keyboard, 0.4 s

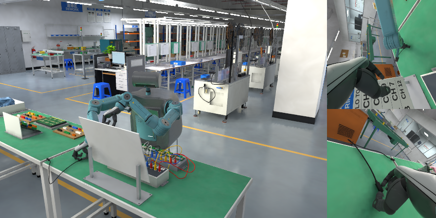R -549 832 1580, 1 100 0, -100 1 -2, 10, tips 18 29 106, 17 65 108, 6 43 74. L -335 569 1491, -4 82 -57, 100 0 -8, 14, tips 15 -26 125, 15 -67 126, 6 -43 74. Base. Camera 832, 0 28 96, 100 -1 0

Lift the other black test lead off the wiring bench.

R> f2 x6 thumb 0 6 0 index 1 -5 0 L> x1
